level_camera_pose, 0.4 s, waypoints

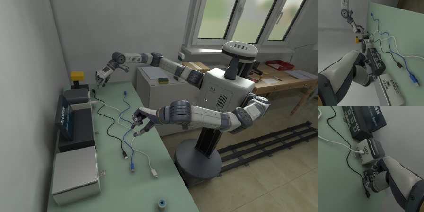R -330 548 933, -34 94 0, -47 -17 -87, 17, tips 15 24 124, 15 69 126, 6 44 74, -10 40 66, -22 39 59. L -47 469 468, -66 71 -26, 38 0 -93, 17, tips 15 -25 124, 15 -69 125, 6 -44 74, -10 -40 66, -22 -39 59. Base. Camera 638, 7 58 81, 99 -11 0
R417637483466594500453483413017t500500500i500500500m500500500r500500500l500500500 L488617367434571474538500407017t500500500i500500500m500500500r500500500l500500500 B500500500

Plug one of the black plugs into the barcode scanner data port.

R409639496490600500419492442017t500499500i500499500 Lm500500499r500499500l501500501
